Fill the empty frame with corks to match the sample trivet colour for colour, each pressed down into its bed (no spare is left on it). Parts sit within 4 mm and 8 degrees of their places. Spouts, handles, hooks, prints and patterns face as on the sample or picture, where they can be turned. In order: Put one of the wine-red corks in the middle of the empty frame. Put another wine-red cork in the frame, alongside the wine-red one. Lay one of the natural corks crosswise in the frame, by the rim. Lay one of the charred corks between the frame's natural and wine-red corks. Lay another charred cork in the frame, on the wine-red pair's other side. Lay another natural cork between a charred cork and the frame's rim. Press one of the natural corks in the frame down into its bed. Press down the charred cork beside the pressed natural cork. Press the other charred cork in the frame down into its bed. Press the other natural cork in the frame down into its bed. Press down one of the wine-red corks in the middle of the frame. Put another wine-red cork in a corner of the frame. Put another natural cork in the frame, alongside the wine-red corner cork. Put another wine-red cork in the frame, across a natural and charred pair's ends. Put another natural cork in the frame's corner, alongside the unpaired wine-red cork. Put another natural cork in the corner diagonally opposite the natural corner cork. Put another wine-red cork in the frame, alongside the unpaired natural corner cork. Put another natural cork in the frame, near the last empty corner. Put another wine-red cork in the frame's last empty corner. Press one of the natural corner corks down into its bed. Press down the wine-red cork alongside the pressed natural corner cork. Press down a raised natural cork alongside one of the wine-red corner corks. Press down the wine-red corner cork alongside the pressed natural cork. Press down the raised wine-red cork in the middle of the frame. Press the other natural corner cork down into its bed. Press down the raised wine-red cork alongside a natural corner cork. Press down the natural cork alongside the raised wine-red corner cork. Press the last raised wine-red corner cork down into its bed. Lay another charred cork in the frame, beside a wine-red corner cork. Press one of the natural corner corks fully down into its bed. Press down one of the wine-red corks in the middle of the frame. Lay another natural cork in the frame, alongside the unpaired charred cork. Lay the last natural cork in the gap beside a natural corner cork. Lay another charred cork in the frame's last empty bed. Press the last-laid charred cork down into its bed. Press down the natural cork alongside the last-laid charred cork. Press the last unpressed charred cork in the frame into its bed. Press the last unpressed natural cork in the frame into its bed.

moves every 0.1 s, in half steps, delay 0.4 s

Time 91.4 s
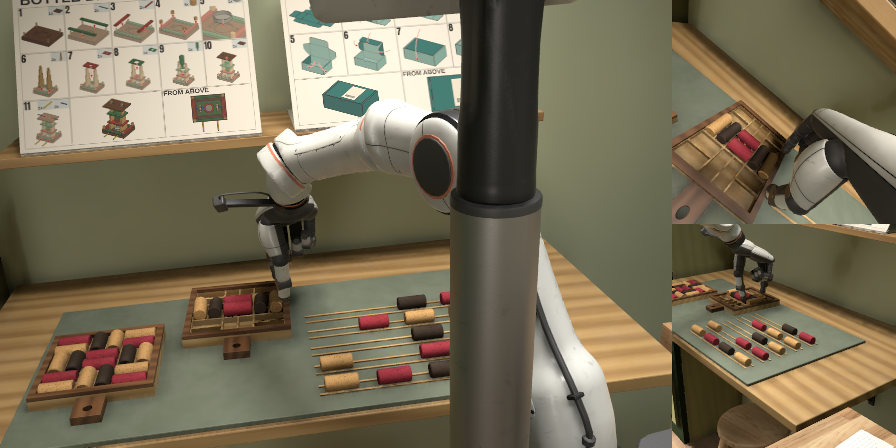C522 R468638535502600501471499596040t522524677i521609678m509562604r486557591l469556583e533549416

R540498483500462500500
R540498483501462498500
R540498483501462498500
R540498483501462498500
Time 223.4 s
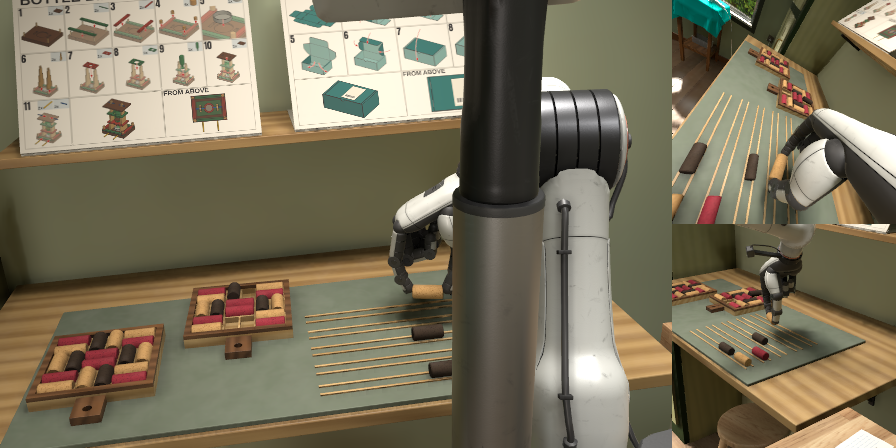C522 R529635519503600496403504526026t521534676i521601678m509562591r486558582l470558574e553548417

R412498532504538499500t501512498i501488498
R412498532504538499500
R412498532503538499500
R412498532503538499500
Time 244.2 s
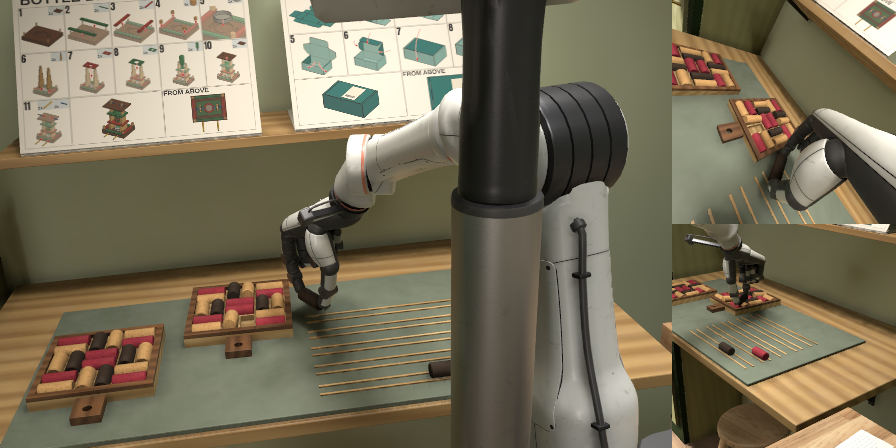C522 R479635518498600505441494581028t521533677i522601678m509564589r486561579l469559572e544543400

R444500507503530503500t500511498
R444500507503530503500t501515497i502486497
R446502508502530501500t501516497i502485497
R450502508502528501500
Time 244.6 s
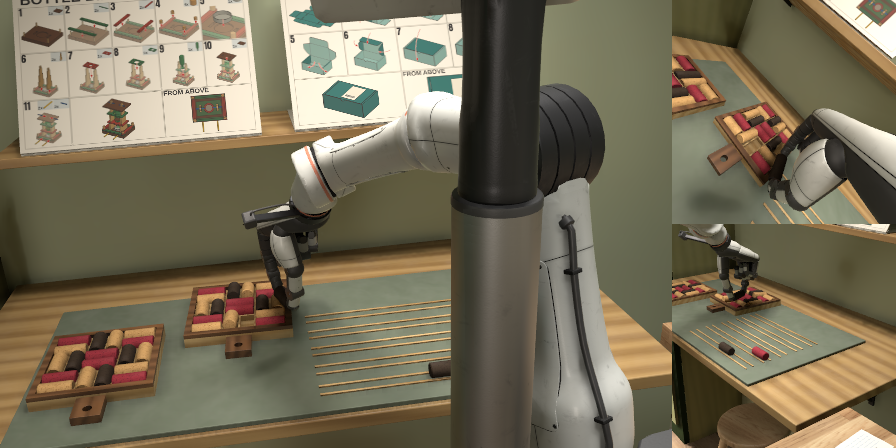C522 R468635520498600507458493590028t522533676i522601678m509564589r486561579l469559572e540544402

R459502507504524501500t501517497i501484497
R475500504504516501500
R489500500t501515497i501485497
Rt501513497i502487497
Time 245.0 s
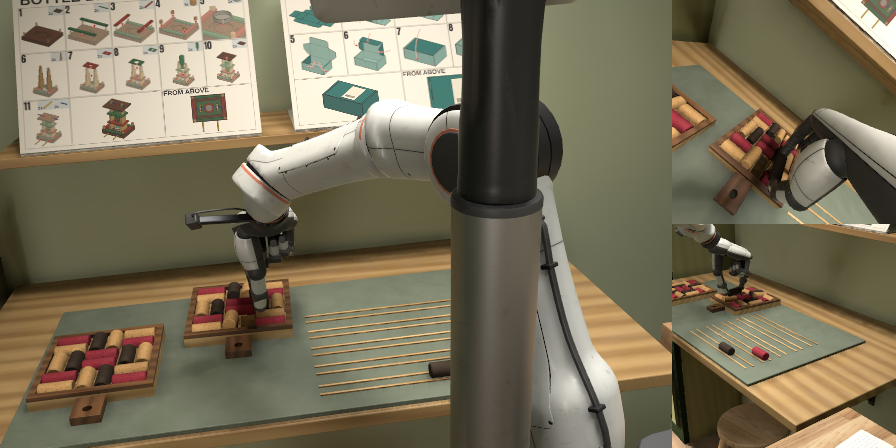C522 R456636522499600508479492597028t521533676i522601678m509564589r486561579l469559572e533546407

Rt501511498i502489498
Rt501510498i502490498
Rt501511498i501489498
Rt501512498i501488498
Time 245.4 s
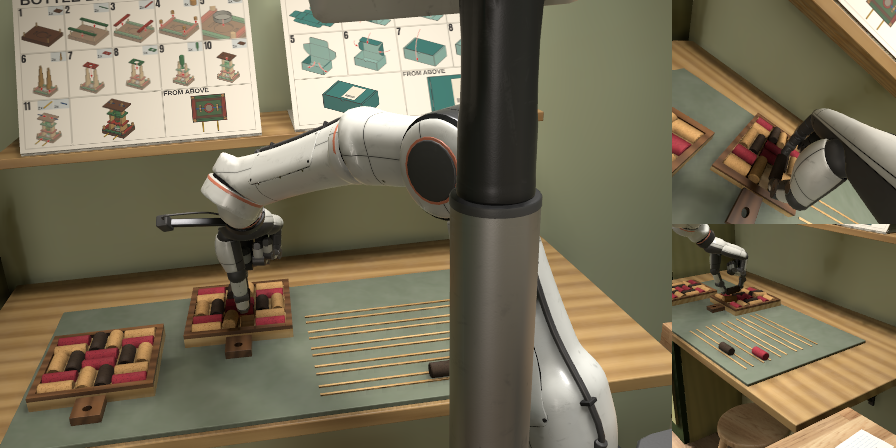C522 R451637523499600510489490599028t521534677i521601678m509564589r486561579l469559572e527548410

Rt501513498i501487498
hold
R504496499t501512498i502488498
Rt500510498i501490498
Rt500508498i501492498
Rt500507499i500493499
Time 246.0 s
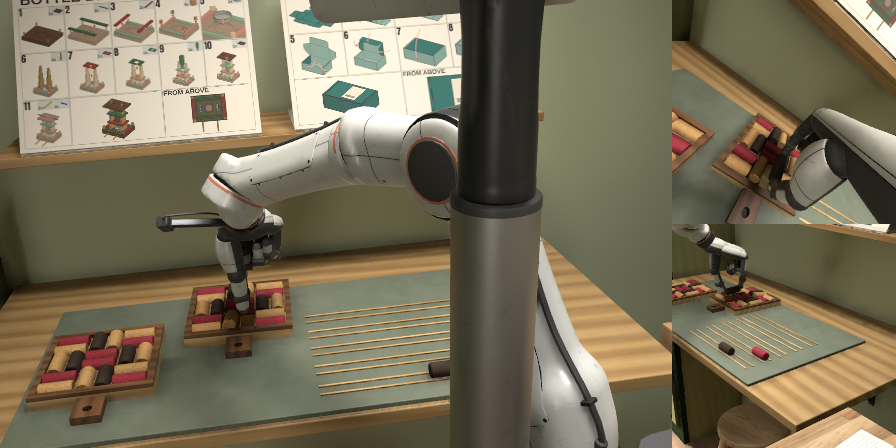C522 R451636523499599510489490599028t521533677i521601678m509564589r486561579l469559572e528548410

Ri501493499
R503500499t501511498i501489498m500500501
R504518499500502500500t501514497i502487497
R505542498500504500500t501512498i501488498
R503544497500504500500m500500499
R501524496t501512498
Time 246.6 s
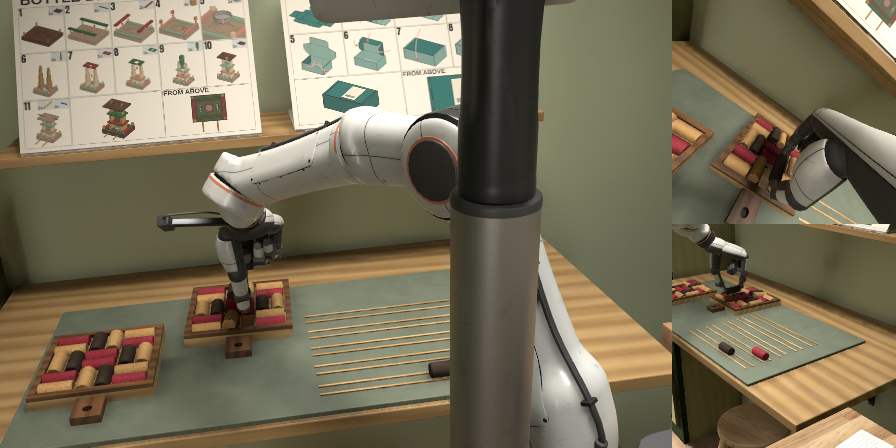C522 R451636523499599510489490599029t521533677i521601678m509564589r486561579l469559572e528548410

R502506494i502489498
R503500491t501510498i502490498
R505500491t500509499i501491499
R504498495t501508499
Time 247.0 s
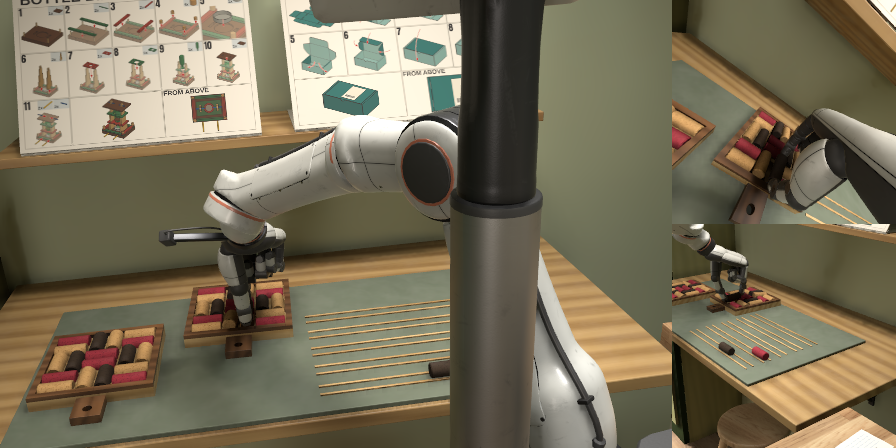C522 R451644523499600510491490599028t521533677i521601678m509564590r486561579l469559572e526549412

Rt501509498i501489498
Rt501506498i501490498
Rt501504499i501492499m500500501
R503498499t500502500i500497500
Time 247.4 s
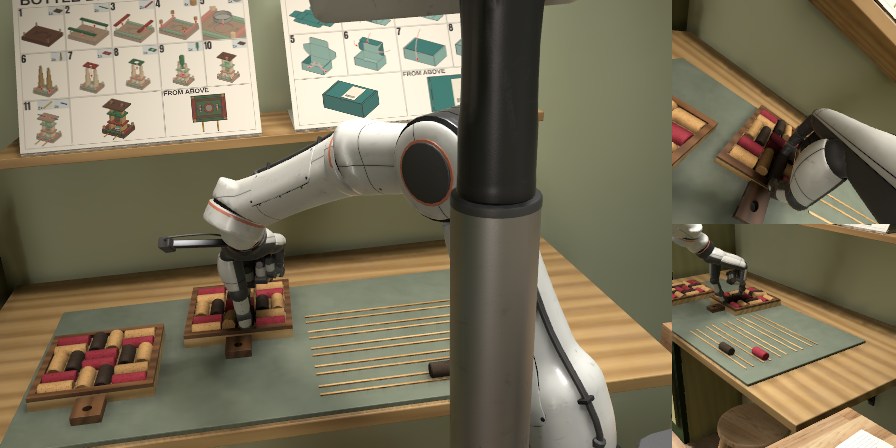C522 R451644522499599510491490599028t521534677i521602678m509564589r486561579l469559572e526549411

R503500497t500501500i500501500m500500499
R503500497t500500501i500501500m500500499
Rt500499500i500501500
Rt500497500i500501500
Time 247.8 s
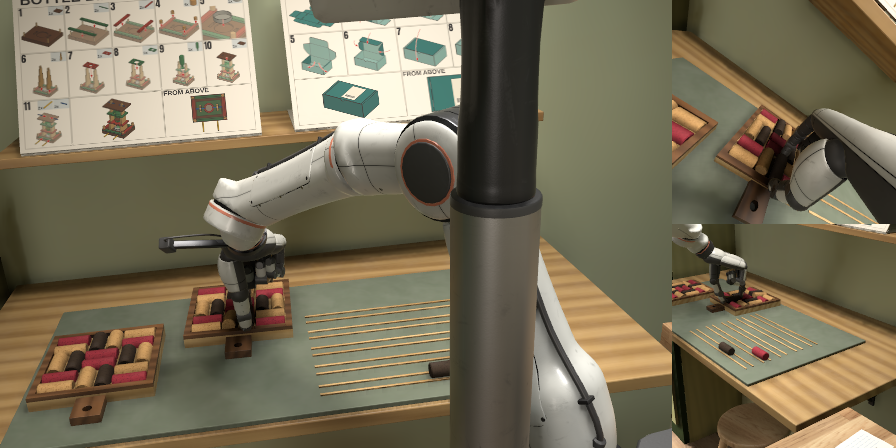C522 R451645522499599510491490599028t521533676i521602678m509564589r486561579l469559572e526549411

Rt500496500i500502500
R503486503496500501500t500493500i500504500m500498506r500500504l501498503
R501464509492500499500t500493500m500497510r500498505l501496505
R501458509492498499500t500497500i500501500m500497511r500497510l501497508
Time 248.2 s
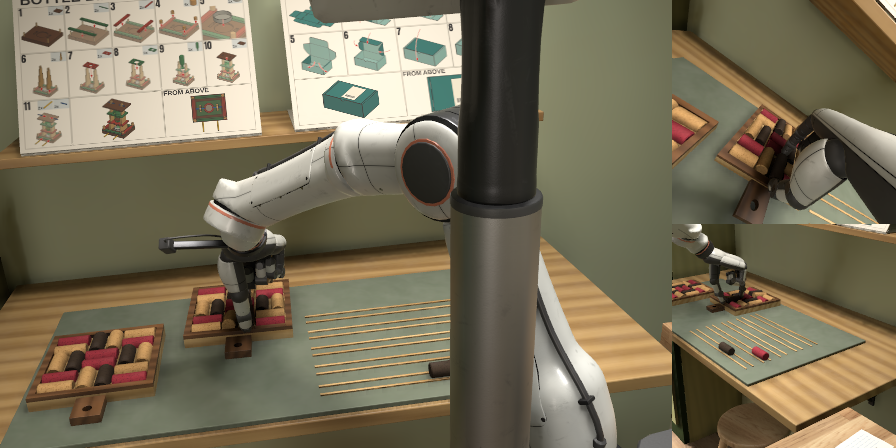C522 R452645521499600510491490599029t521533677i521605679m509564589r486561579l469559572e526549411

R501476503i500498500m500500509l500499505
Rm499501507r500500505l500500503
Rr500500503l501500502
Rr500500503l501500502
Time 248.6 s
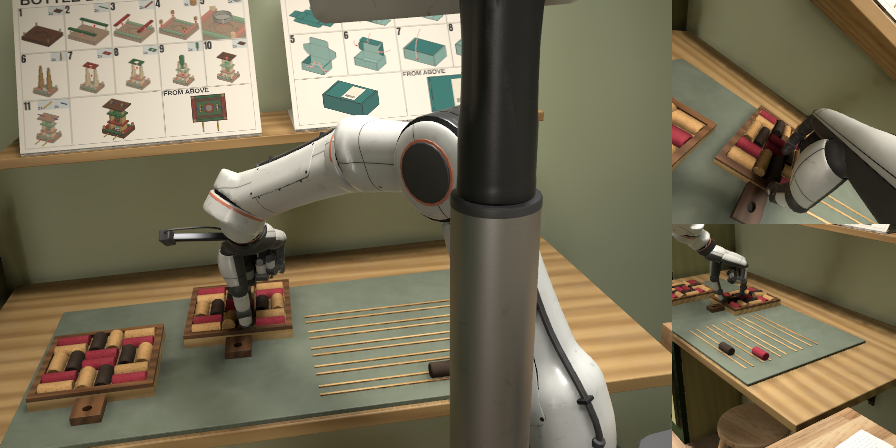C522 R451640523500600506491494599037t521526677i521608679m509561596r486559584l469556576e526549412

R503496499t500506500i500492500m500500501r500499503l501500504
R503492499t500512500i500487500
R502492501497500501500t500512500i500485499
Rt500511500i501485499
